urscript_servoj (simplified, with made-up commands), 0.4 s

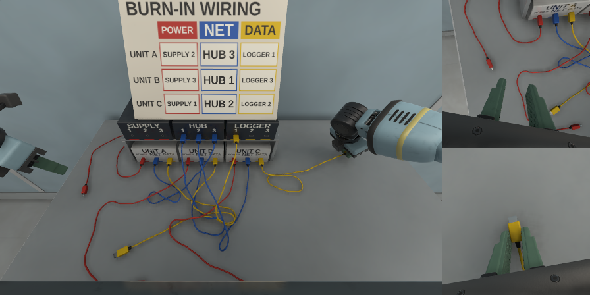R joints 102 46 -103 74 58 -78 110, 598 -453 41, 17 -48 -86, -95 -31 -1, 16. L joints 105 86 -77 127 87 -78 21, 414 383 203, 30 -10 -95, -34 -94 -1, 30. Torso joints 453. Base. Head 0 48. Camera 165 0 546, 67 0 -74, 0 -100 0
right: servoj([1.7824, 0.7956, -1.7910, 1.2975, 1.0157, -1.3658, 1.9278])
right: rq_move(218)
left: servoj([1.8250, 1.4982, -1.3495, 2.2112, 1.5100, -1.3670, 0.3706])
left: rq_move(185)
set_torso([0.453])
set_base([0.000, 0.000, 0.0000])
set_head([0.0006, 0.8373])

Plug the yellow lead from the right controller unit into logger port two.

right: servoj([1.9072, 0.8977, -1.7442, 1.4590, 1.0384, -1.4544, 1.7836])
right: rq_move(255)
left: servoj([1.8228, 1.4983, -1.3512, 2.2109, 1.5086, -1.3652, 0.3704])
set_base([0.000, 0.000, 0.0003])
